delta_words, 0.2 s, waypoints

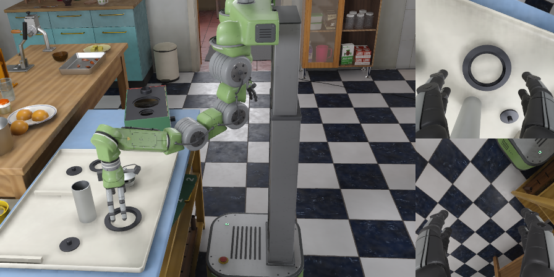R 149 1032 2223, 0 100 0, -76 0 -65, 126, tips 18 -74 147, 18 74 147, -18 74 147, -18 -74 147. L -349 902 1186, 0 100 1, 18 1 -98, 126, tips 18 75 146, 18 -75 146, -18 -75 146, -18 75 146. Base. Camera 1756, -3 49 87, 100 5 0

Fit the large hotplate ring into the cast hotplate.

R right 0i500500500m500500500r500500500 L right 6 down 15 near 5 tipaway 0t500500500i500500500m500500500r500500500 B500500500
